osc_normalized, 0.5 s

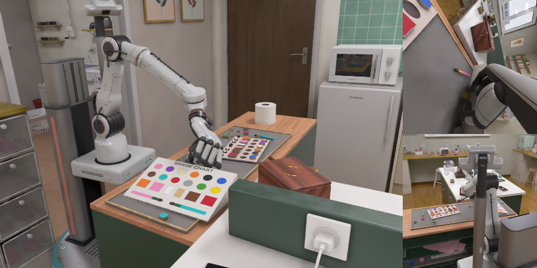R 618 -196 32, -19 -53 -83, 94 -34 0, 16, tips 24 40 155, 25 93 157, 9 62 106, -14 57 94, -31 56 85. Base. Camera 1099 -1121 535, -42 85 -33, 90 43 -4

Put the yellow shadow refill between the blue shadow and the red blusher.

[0.030, -0.011, -0.102, 0.000, 0.000, 0.000, 0.77, 0.000, 0.000, 0.000, 0.000, 0.000, 0.000, 0.000, 0.000, 0.000, 0.000, 0.000, 0.000, 0.000, 0.000, 0.000, 0.000, 0.000, 0.000]
